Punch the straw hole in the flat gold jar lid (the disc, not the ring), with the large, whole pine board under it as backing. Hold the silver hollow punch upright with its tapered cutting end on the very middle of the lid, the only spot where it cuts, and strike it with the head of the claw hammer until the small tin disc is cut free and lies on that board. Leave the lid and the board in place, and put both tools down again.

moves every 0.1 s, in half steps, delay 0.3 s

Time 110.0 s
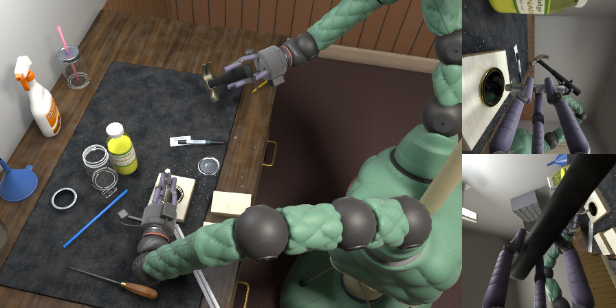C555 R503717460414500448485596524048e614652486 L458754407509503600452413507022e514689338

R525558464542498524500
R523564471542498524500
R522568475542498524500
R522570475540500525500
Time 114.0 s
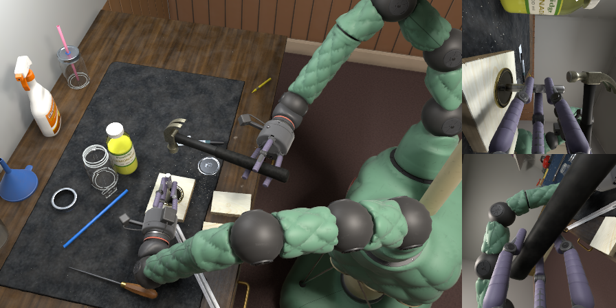C555 R515725390460501408423553534048e592656465 L457759407509502600450413506022e512694338

hold
hold
hold
hold
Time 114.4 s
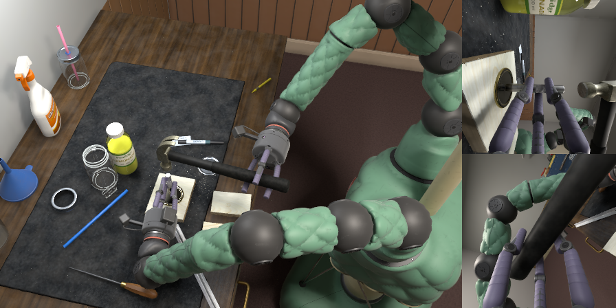C555 R514724384466500406421553529048e589657462 L457759407509502600450413506022e512694338

L502496502
L502492502
hold
L502492500
R502494502 L502496500
L502502500
hold
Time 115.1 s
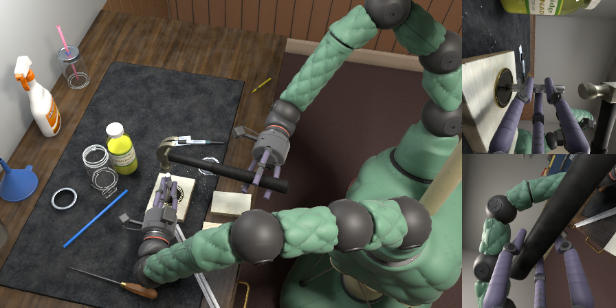C555 R514724384465500406421553529048e589657462 L457759407509502600450413506022e512693339

hold
hold
R510418498515500542500
R515346495527500572500
